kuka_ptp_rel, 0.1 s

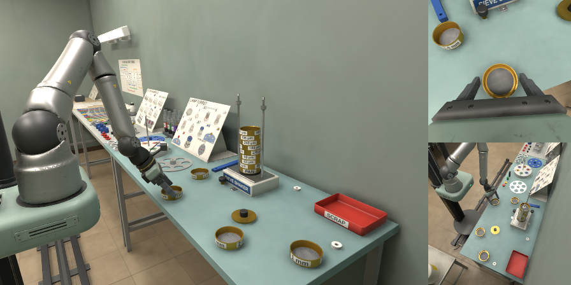R joints -59 50 -31 144 11 -30 48, 411 94 34, 55 -16 -82, -28 -96 0, 88. Torso joints 579. Base. Camera 44 -810 500, 51 81 -29, 84 -54 -3

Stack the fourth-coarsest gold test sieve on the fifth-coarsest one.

PTP_REL {A1 0.07, A2 0.37, A3 0.20, A4 -0.14, A5 0.11, A6 -0.19, A7 0.12}
